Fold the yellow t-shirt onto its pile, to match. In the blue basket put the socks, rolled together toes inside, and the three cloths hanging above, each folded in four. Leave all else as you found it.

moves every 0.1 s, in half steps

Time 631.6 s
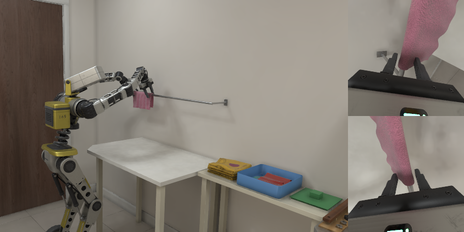C509 R454559861533588533563453562046e420543781 L420558898554564554454577455044e319535875

hold
hold
hold
L498498500
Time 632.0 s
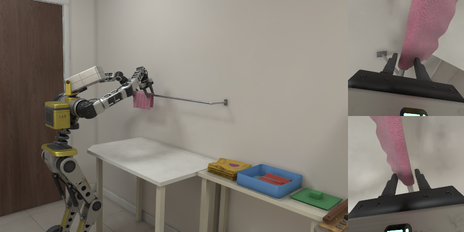C509 R454559861533588533563453562046e420543781 L420558898554564554454577455044e319535875

hold
hold
hold
hold
hold
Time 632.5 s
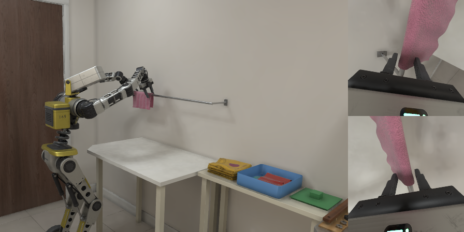C509 R454559861533588533563453562046e420543781 L419558898555564554454577455044e319535875

R500500500500500500497 L500500500500500500497
L500500500500500500496
R500500500500500500497 L500500500500500500497
hold
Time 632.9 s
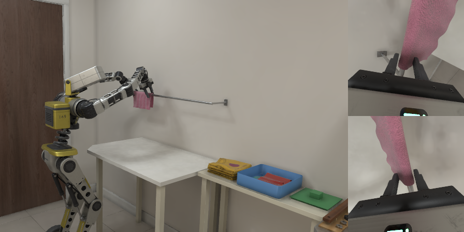C509 R454559861533588533563453562040e420543781 L419558898555564554454577455038e319535875

R500500500500500500497 L500500500500500500497
hold
R500500500500500500497 L500500500500500500497
hold
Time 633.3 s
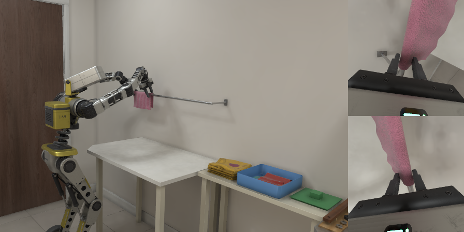C509 R454559861533588533563453562034e420543781 L419558898555564554454577455032e319535875

R500500500500500500497 L500500500500500500497
hold
hold
hold
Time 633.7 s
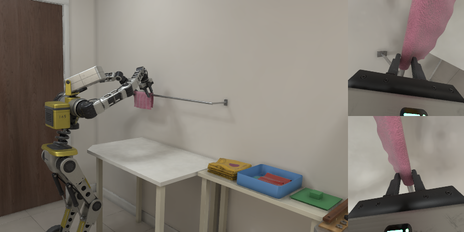C509 R455559861533588533563453562031e420543781 L419558898555564554454577455029e319535875

R500500500500500500497 L500500500500500500497
R500502500500500500508 L500502500500500500508
R500502500498500500497 L500502500500500500497
hold
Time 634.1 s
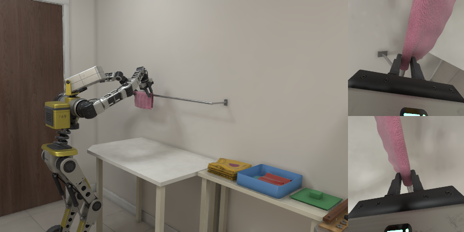C509 R455559862534588533563453562026e420543781 L420558898555564554454577455024e319535875

R498502498500500500497
hold
hold
hold
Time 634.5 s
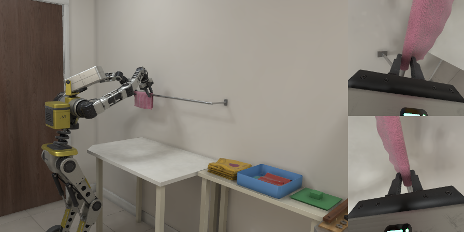C509 R455559862534588534563452562025e420543780 L420558898555564554454577455024e319535875

L498502498498500502497
R496502498498500502500 L498502498498500502496
L500502498500500500508
hold
